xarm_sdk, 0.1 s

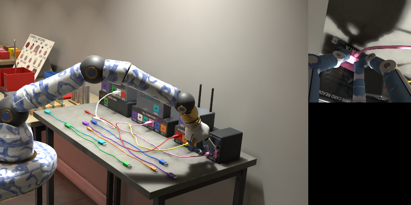R 648 -388 44, 54 3 -84, -7 100 -1, 7, tips 0 -25 145, 3 2 145, -6 2 147. Base. Camera -424 -1420 653, 59 75 -28, 80 -60 6
arm.set_servo_cartesian([648.1, -388.0, 43.6, -179.0, 32.5, -175.5])
arm.set_gripper_position(44)
arm.move_thumb(0.0, -25.0, 144.8)
arm.move_index(3.2, 2.4, 145.2)
arm.move_middle(-5.7, 2.0, 147.0)
base.move(0.0, 0.0, 0.0)

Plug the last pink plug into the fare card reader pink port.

arm.set_servo_cartesian([655.5, -386.8, 42.4, -177.7, 32.6, -174.8])
arm.set_gripper_position(255)
arm.move_thumb(0.0, 10.0, 122.8)
arm.move_index(-35.8, -20.6, 97.2)
arm.move_middle(37.3, -21.0, 95.0)
base.move(0.1, 0.0, 0.0)
